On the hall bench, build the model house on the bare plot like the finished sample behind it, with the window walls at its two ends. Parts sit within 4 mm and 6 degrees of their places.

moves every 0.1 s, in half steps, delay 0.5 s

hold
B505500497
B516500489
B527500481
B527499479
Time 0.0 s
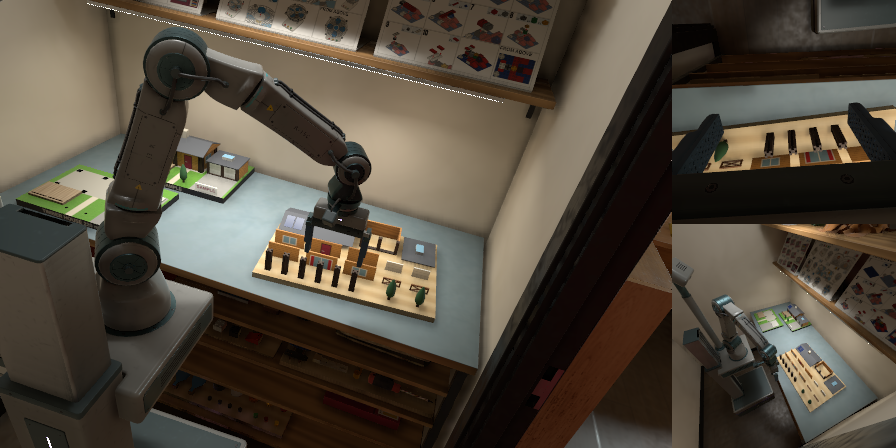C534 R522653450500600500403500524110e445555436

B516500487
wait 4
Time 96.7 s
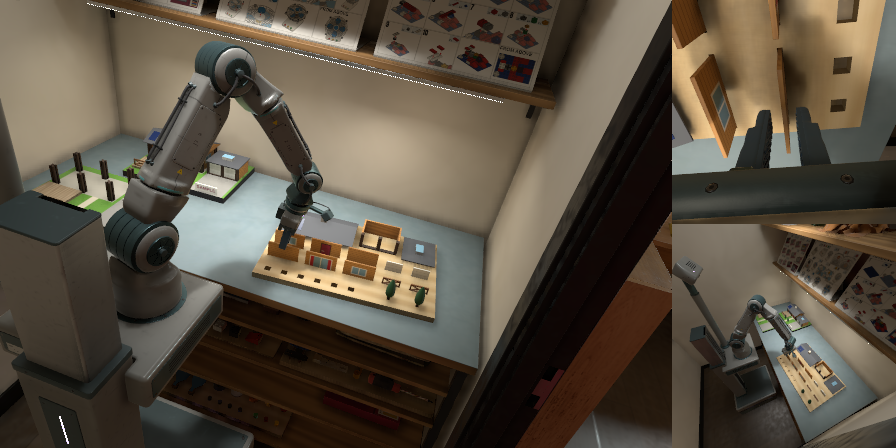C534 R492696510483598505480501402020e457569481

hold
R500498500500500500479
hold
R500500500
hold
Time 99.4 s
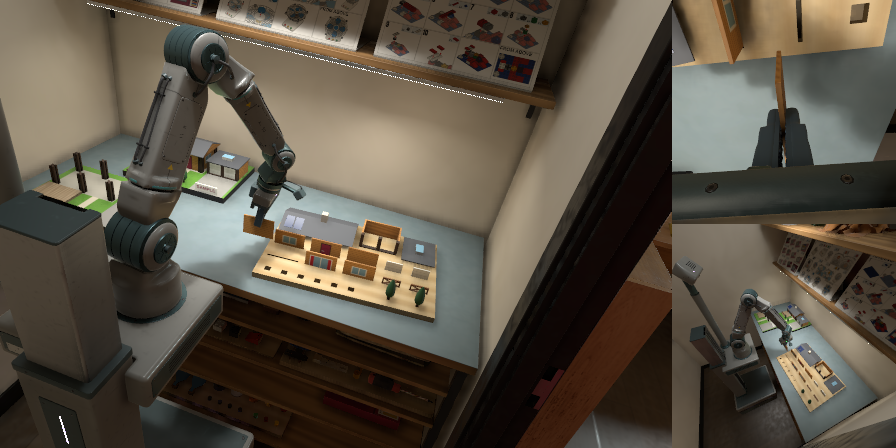C534 R467685522482598505479501402003e439561476

R405486547
R404488545501502502500
R404488545
R404488545
R405490547500502503500
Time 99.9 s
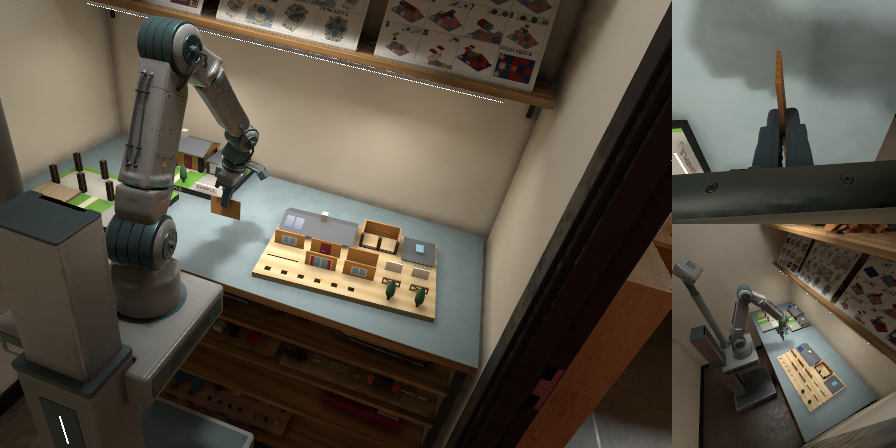C534 R441681534482598505478501402003e427560476

R402490546
R404490545
R404490545e455516524
R404492545501502502500
R402492546
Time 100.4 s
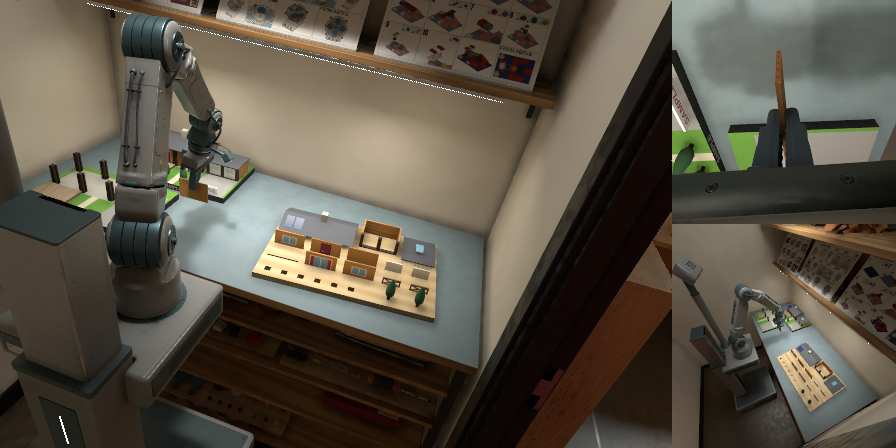C534 R415677547482598505477501403003e419562480

R405490547
R405490547
R402492546501502502500
R404494545
R404494545e447542530
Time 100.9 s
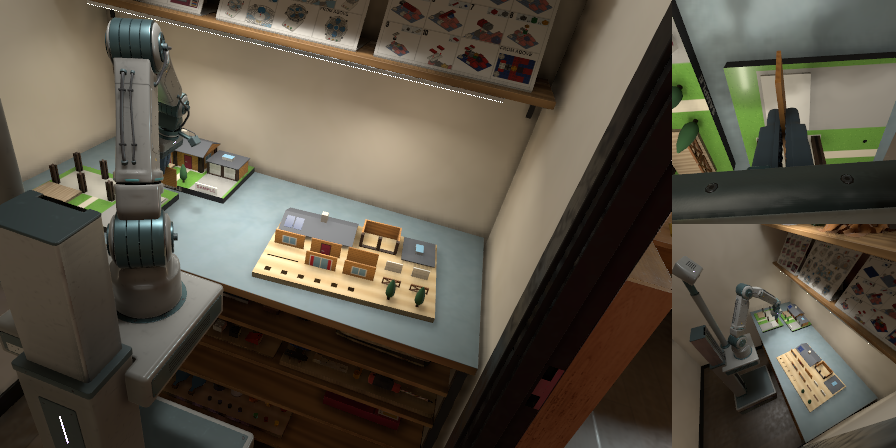C534 R389675559481598505475500403003e408567487

R404494545
R402496546501502502500
R405498547
R405498544
R411500542
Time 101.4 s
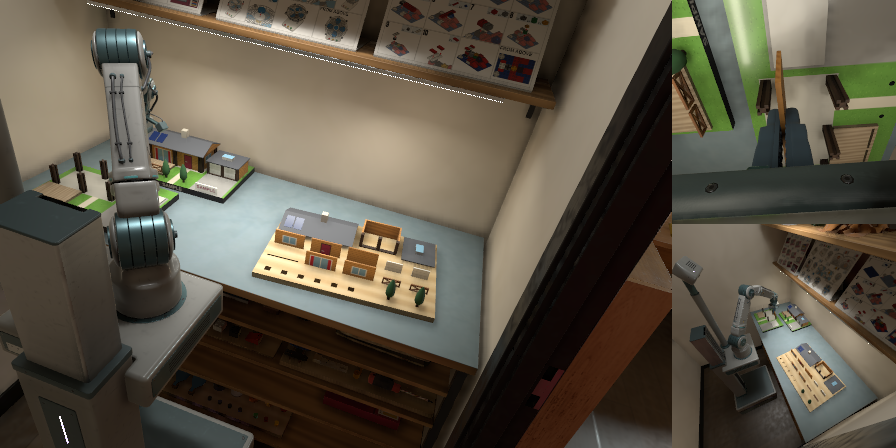C534 R363672572480598506474501403003e395576495

R421504537
R439510529501502502500
R456512521
R476514511
R492518506
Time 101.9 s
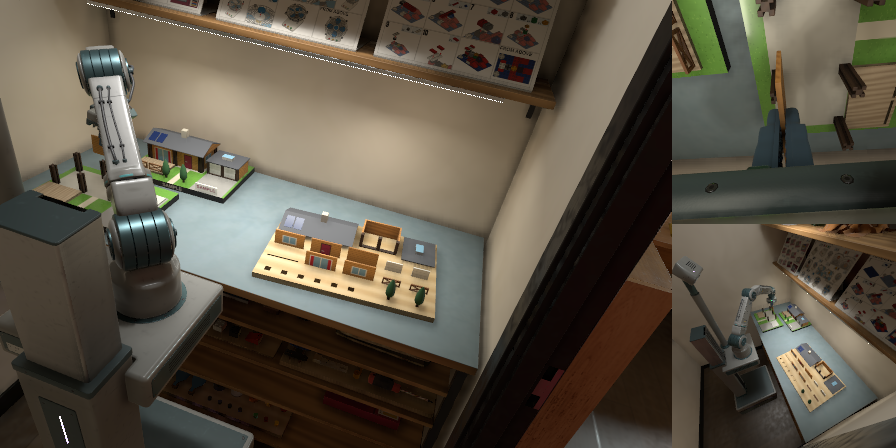C534 R337671584480598506473501404003e382593505

R500514500
R502506499
hold
hold
hold
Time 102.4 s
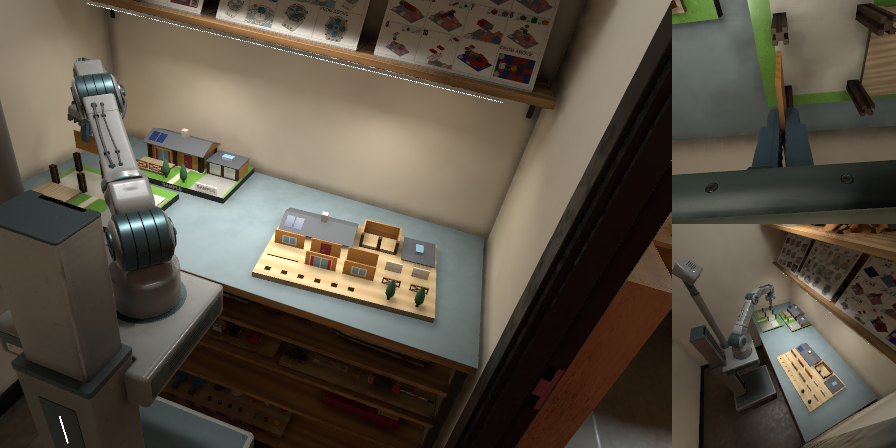C534 R325675590480598507472501404003e377605510

hold
R503500500
hold
hold
R500498500
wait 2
R500502497498500501500
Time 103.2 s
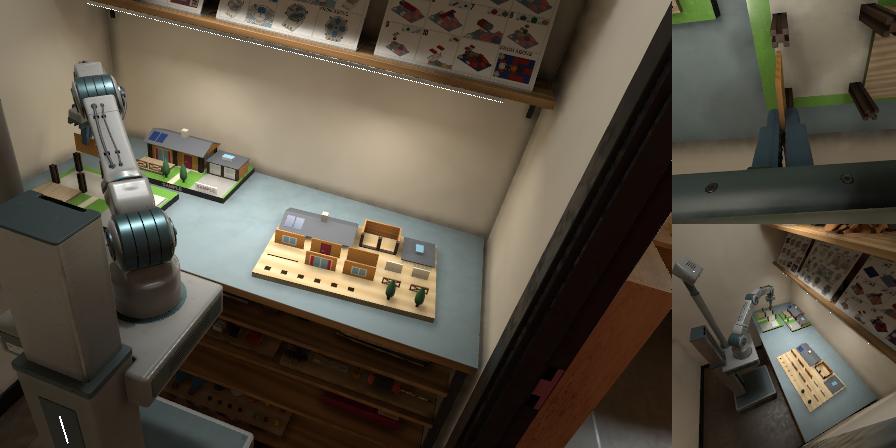C534 R325676590480598507472501404003e377605510

R502504496498498501500
R502504496
R502504496
R502506499
hold
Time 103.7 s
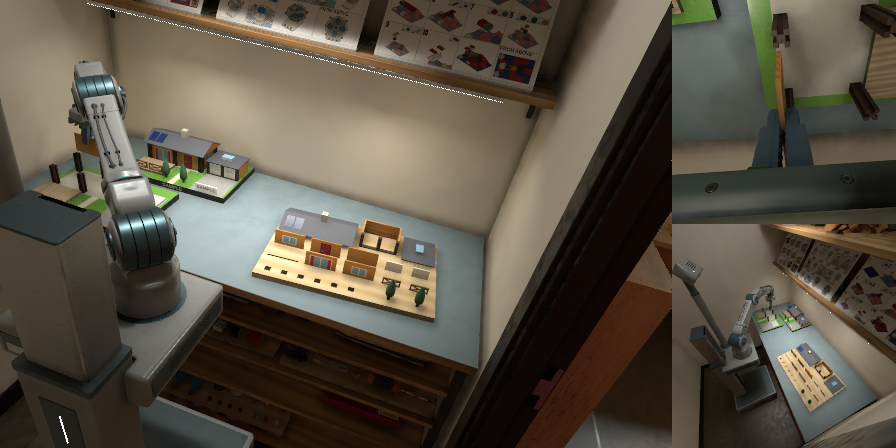C534 R325676590480598507472501404003e377605510

R502504499
R502502499
R502502499
R503502500
R503504500
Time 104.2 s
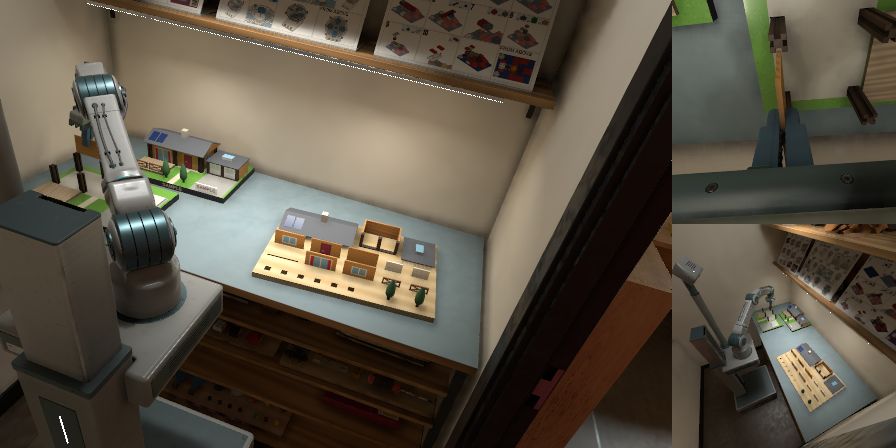C534 R325677589479598506473500404003e377604510

R500504500
R499508498499500498500
R497508500499500496500
R498510501498500494500
R498510501
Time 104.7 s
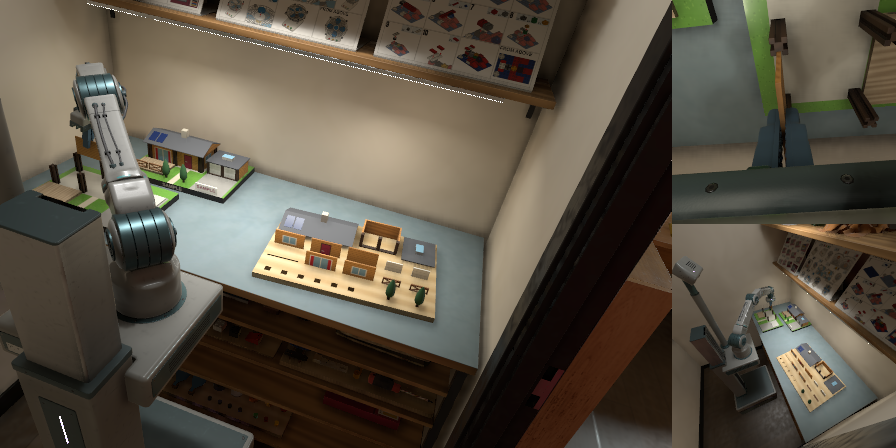C534 R326678589479598506473500404003e378604510

R500510500499500498500
R500510500
R500510500
R500512500
R502510499
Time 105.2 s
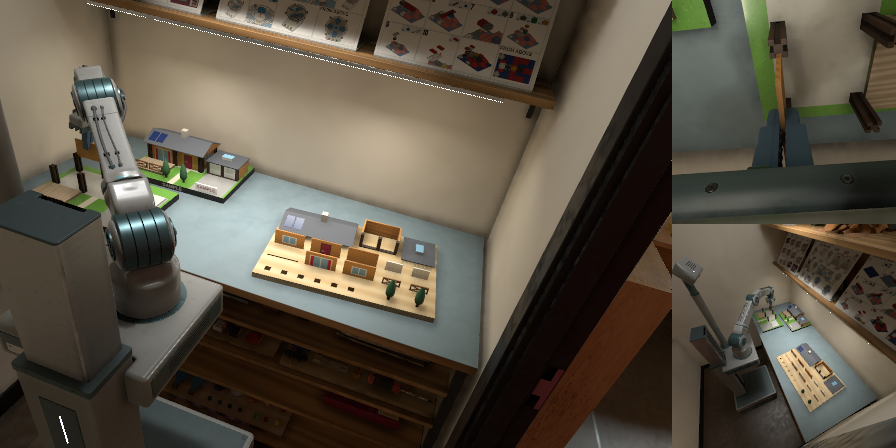C534 R325681589483598505473500404003e376608511

R502510499
R500510500
R500510500
R500510500
R502510499
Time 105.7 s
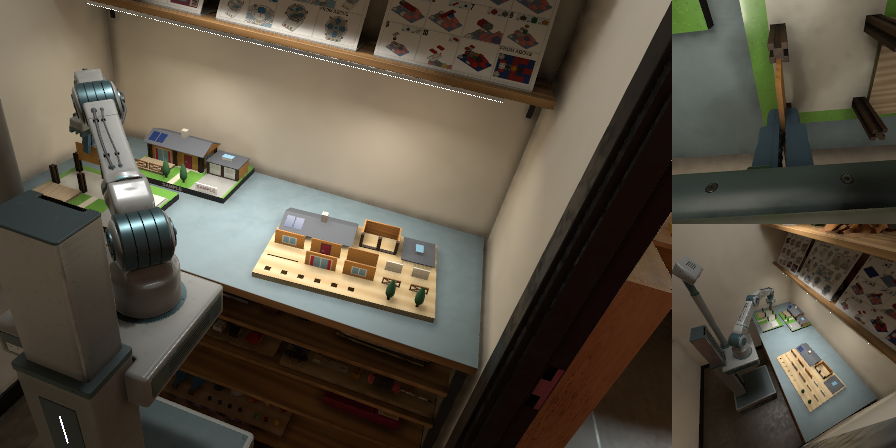C534 R325684589483598505473500404003e376609511

R502510499
R500510500
R500510500
R500510500
R502510499
